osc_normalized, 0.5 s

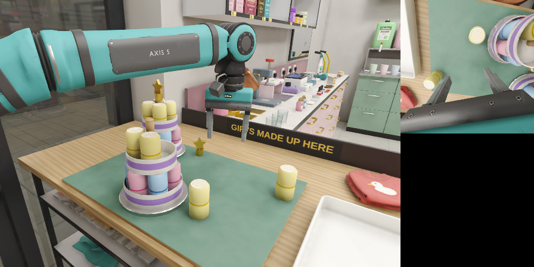R 778 -18 213, -1 0 -100, -67 74 1, 76. Camera 384 -461 446, 53 76 -36, 82 -57 1

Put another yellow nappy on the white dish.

[0.620, -0.350, -0.290, 0.003, -0.001, -0.503, -0.39]
